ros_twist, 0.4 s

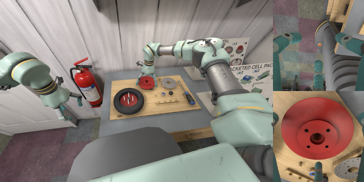R 608 -212 49, 0 0 -100, 16 -99 0, 142, tips 0 -82 146, 70 41 147, -70 41 147. L 394 241 148, 0 0 -100, 54 -84 0, 70, tips 0 43 147, 37 -21 147, -37 -21 147. Base. Head -13 49. Camera 103 -16 555, 63 -14 -76, -22 -98 0

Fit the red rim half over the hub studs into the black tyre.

right_twist: {linear: {x: 0.000, y: -0.002, z: -0.003}, angular: {x: 0.00, y: 0.00, z: 0.00}}
right_gripper: {position: 0.140}
right_thumb: {thumb_x: 0.000, thumb_y: 0.014, thumb_z: 0.000}
right_index: {index_x: -0.009, index_y: -0.007, index_z: 0.000}
right_middle: {middle_x: 0.009, middle_y: -0.007, middle_z: 0.000}
left_twist: {linear: {x: 0.000, y: 0.000, z: 0.000}, angular: {x: 0.00, y: 0.00, z: 0.00}}
left_gripper: {position: 0.070}
left_thumb: {thumb_x: 0.000, thumb_y: 0.000, thumb_z: 0.000}
left_index: {index_x: 0.000, index_y: 0.000, index_z: 0.000}
left_middle: {middle_x: 0.000, middle_y: 0.000, middle_z: 0.000}
cmd_vel: {linear: {x: 0.000, y: 0.000}, angular: {z: 0.000}}
head: {pan: 0.00, tilt: 0.00}
